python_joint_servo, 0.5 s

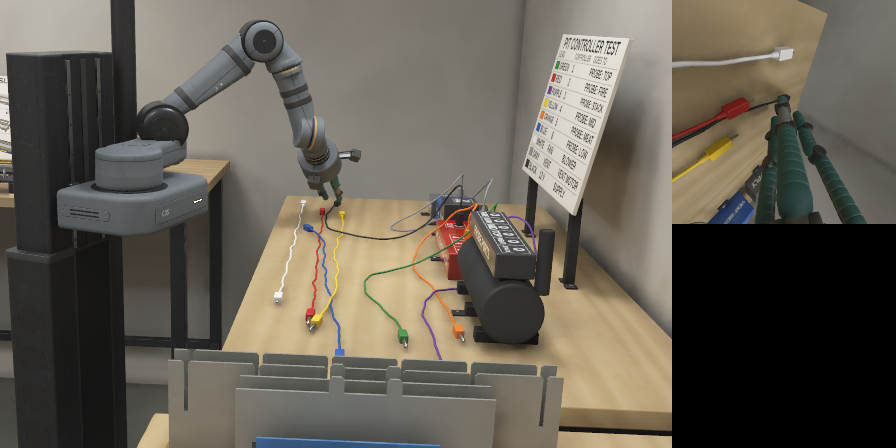R joints -96 59 42 117 91 49 44, 290 589 906, -6 78 -63, -89 24 38, 28. Torso joints 728. Base. Camera 1033 -1457 1347, -33 92 -23, 94 34 3
arm.servo_j([-1.682, 1.029, 0.731, 2.038, 1.588, 0.862, 0.761])
arm.gripper.move(0.028)
torso.move(0.728)
base.move(0.000, 0.000, 0.000)

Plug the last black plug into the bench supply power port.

arm.servo_j([-1.711, 0.967, 0.827, 1.922, 1.706, 0.813, 0.778])
